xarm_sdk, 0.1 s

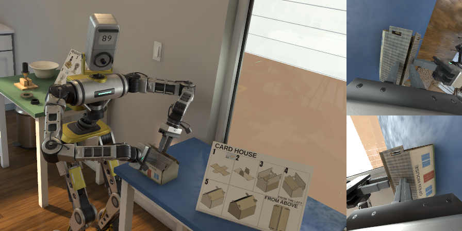R 454 44 883, -4 88 -46, 3 -46 -89, 0. L 450 104 915, 3 -41 -91, 5 -91 41, 28. Base. Camera 1525 -985 1747, -63 67 -39, 69 72 11
right.set_servo_cartesian([454.4, 43.7, 882.6, -117.7, -0.3, 2.6])
right.set_gripper_position(0)
left.set_servo_cartesian([449.9, 104.3, 915.2, 155.5, -0.2, 3.0])
left.set_gripper_position(214)
base.move(0.0, 0.0, 0.0)

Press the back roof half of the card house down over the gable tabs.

right.set_servo_cartesian([453.1, 44.9, 878.4, -118.2, 0.1, 2.8])
left.set_servo_cartesian([450.5, 95.7, 905.0, 150.9, -0.2, 3.0])
